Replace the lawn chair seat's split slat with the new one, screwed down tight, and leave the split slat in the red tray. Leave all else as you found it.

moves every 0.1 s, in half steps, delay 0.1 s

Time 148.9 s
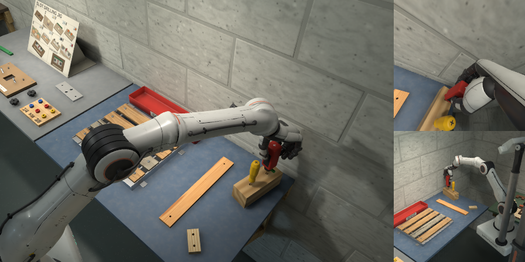C545 R575706431502600500580498560036t522539676i530596678m506596678r482589673l461591655e462625355

hold
hold
R498498498t501517495i499489497m500494498
Rt500501500i500499500m500499500
Rt500499500i500501500m500501500r500501500l500501500
R496492497t500499500i500502500m500502500r500502500l500502500
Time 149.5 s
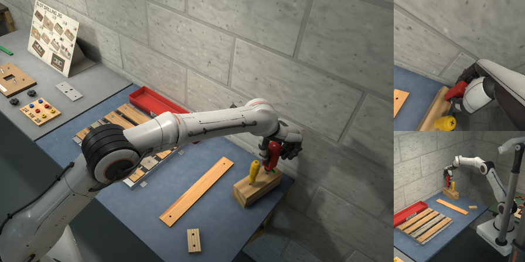C545 R575706431502600500580498560038t522537676i530597679m506597679r482589673l461591655e462625356

R496486497t500499500i500502500m500502500r500503500l500503500
R498480498t500498500i500502500m500502500r500504500l500504500
R498472498t500492500i500507499m500507499r500513500l500512500
R498462498t500490500i500509499m500509499r500514500l500516500
R498450498r500512500
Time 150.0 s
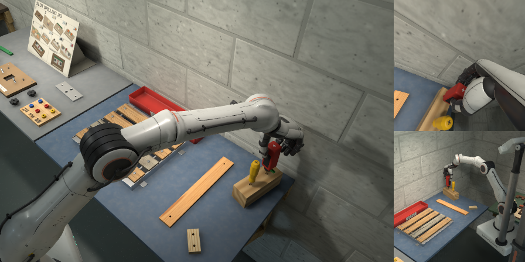C545 R575701431502600500580498560051t522531676i530603678m506603678r482600673l461602656e462624355

R500444498i500503500m500502500
R500442500
R498448500
R498460498i500499500
R498472498
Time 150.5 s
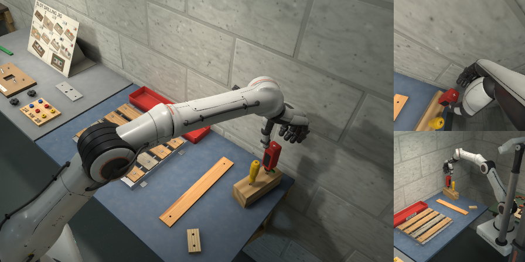C545 R575687431502600500580498560060t522526676i530608678m506607678r482608673l461611655e461623355

R498484498
hold
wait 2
Rt499499501i499502501m500499500
Rt499490502i498512502m500488495r500492497l501499500
Rt499476502i495527502m501468472r501468482l504478495
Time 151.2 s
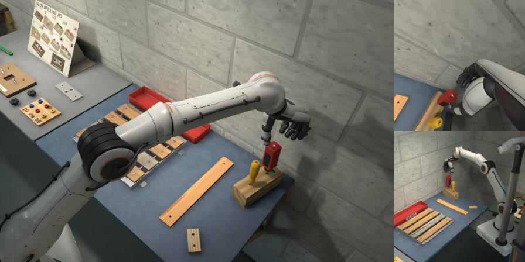C545 R575685431502600500580498560061t522525676i530608678m506607678r482608673l461611655e461623355

Rt501471500i494529499m502459445r502454454l508452474
Rt501471497i494525496m503472439r503462435l509449444
Ri496514496m502489466r502485447l505474440
Rm501499486r501498473l501494465
Rm500500495l500502486
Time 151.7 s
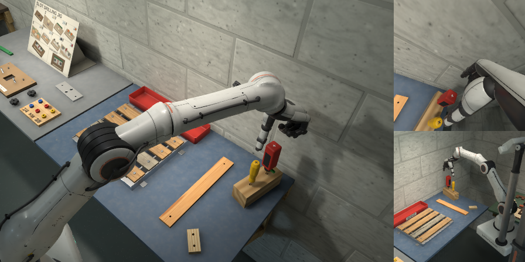C545 R575685431502600500580498560096t522486676i522647677m509561610r485556603l470553600e461623355

Rr500500497
Rl500501496
R494500501495496495500t500509501i500496500
R484504509488490487500t500515501i500490500
R470508518480482479500t500514501i500492500
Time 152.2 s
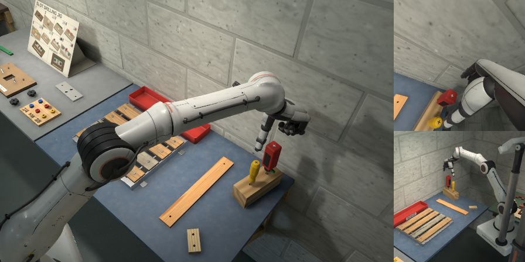C545 R575685431505600497578498562088t522491676i521638679m509561606r486557594l469555585e459622355

R459514522469472471500t499512500i500494499
R450518524465464464500t499512500i500492499
R441522527463456460500t500512500i500490500
R437524528462450457500t500511500i500490500
R438526524464446458500t500510500i500489500
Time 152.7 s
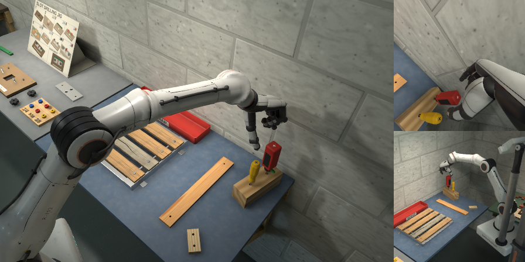C545 R566689436535591477558498582062t521510677i521625678m509561606r486557594l469555584e448614357

R434530521467444463500t500509496i500490498
R431532516470442465500t500508491i500489490
R421536514474436470500t501510483i501488481
R412540510477434475500t501506487i502489482
R423534507483446482500t501503491i502490490
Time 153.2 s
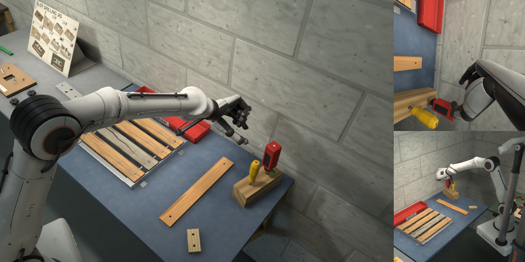C545 R549696443577562485508515599035t522527667i522605667m509561606r486557594l469555584e435605353

R451524502491470492500t502507494i502490497
R470520498496488499500t502512495i502490499
R476518497498492502500i500495500
R476512497498492502500i500496500
R478508498498490502500i500497500
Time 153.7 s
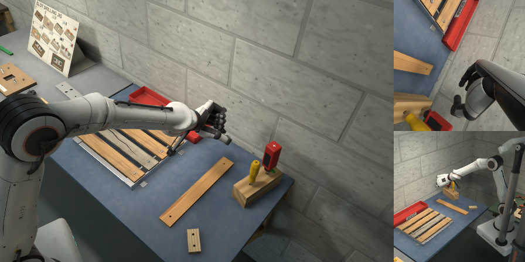C545 R537701446584554504480525595014t524540655i525590657m509561605r486557594l469555584e430602350

R478506498498490502500
R478508498496490501500t500502500
R480506500496490501500t500504500
R478508499496490501500t500501500i500497499m500501500r500500499
R476508497498490502500i500499500
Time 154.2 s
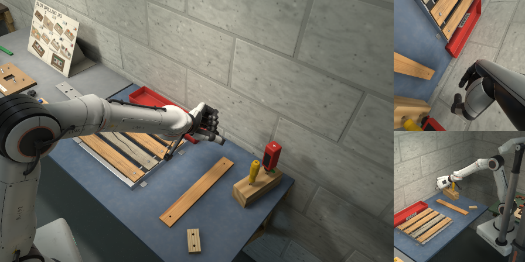C545 R531703447584553510471528592009t525544654i525588657m509561605r486557594l469555584e429601349

R447518497495488503500t500501499i500498499
R412530500494486509500t500502500i500501500
R389536504497498516500
R389536504499514522500
R405534503505528526500
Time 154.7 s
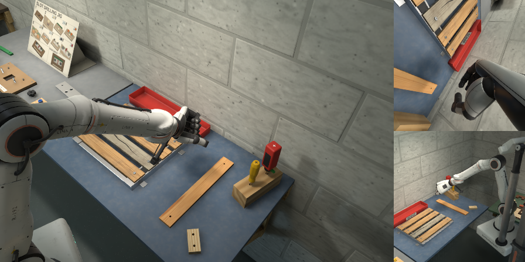C545 R512710448579559515462529588008t525546654i525587656m509562605r486557593l469555584e424599347

R424530501509536526500
R431528498511540527500
R431526498517546528500
R423528496522558531500
R419526498528566534500
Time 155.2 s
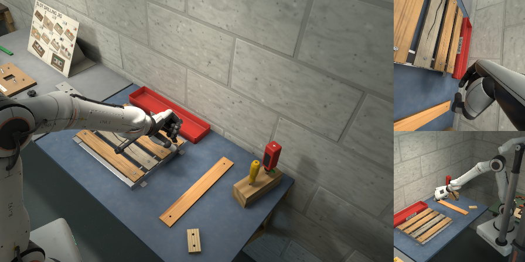C545 R488720448562578495493511599007t525546654i525587656m509562605r486557593l469555584e416598349

R421524498526564532500
R435520499523556527500
R442522496521550525500
R456522495517538518500
R468522495512528511500
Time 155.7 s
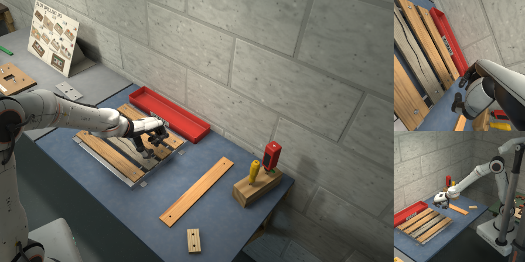C545 R469727448535593489543494590007t525546654i525587656m509562605r486557593l469555584e412598350

R480520496507516507500
R489518496503508505500
R495514497502504502500
R496510499
R498506498500500500500
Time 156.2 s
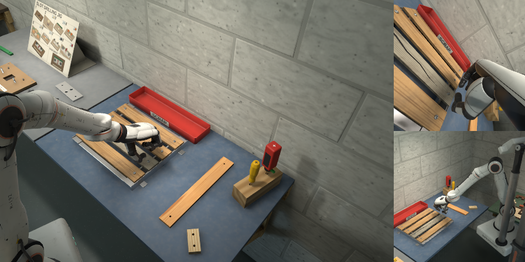C545 R463733448527596491557491582007t525546654i525587656m509562605r486557593l469555584e411599354

R500504498
hold
hold
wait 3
R501498496
hold
